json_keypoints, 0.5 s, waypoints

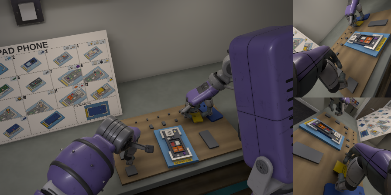R 560 -95 14, 0 0 -100, 25 97 0, 19, tips 17 23 106, 17 71 107, 6 44 74, -10 40 66. L 466 183 44, 0 0 -100, -83 55 0, 6, tips 17 -32 107, 18 -62 108, 6 -44 74, -10 -40 66. Base. Camera -103 397 761, 71 -32 -63, -41 -91 0
{"right": {"points": [559.9, -95.4, 133.6, 555.2, -114.5, 13.6, 564.9, -76.2, 13.6], "thumb": [16.6, 23.0, 106.0], "index": [16.9, 71.4, 107.4], "middle": [6.2, 43.6, 74.2], "ring": [-10.1, 40.4, 66.0]}, "left": {"points": [466.1, 183.1, 164.0, 455.0, 190.0, 44.0, 476.7, 175.6, 44.0], "thumb": [17.4, -31.9, 106.7], "index": [17.9, -62.0, 107.7], "middle": [6.5, -43.8, 74.3], "ring": [-9.9, -40.1, 65.7]}, "base": [0.0, 0.0, 0.000]}

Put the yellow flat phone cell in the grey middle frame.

{"right": {"points": [560.4, -95.5, 132.4, 556.5, -111.2, 12.4, 564.6, -79.5, 12.5], "thumb": [17.6, 27.1, 106.0], "index": [17.4, 65.4, 107.4], "middle": [6.3, 43.7, 74.0], "ring": [-10.1, 40.4, 65.9]}, "left": {"points": [466.3, 182.9, 163.7, 455.2, 189.9, 43.8, 476.9, 175.4, 43.7], "thumb": [17.3, -31.6, 106.7], "index": [17.3, -62.4, 108.3], "middle": [6.4, -44.0, 74.4]}, "base": [-0.1, -0.1, 0.000]}
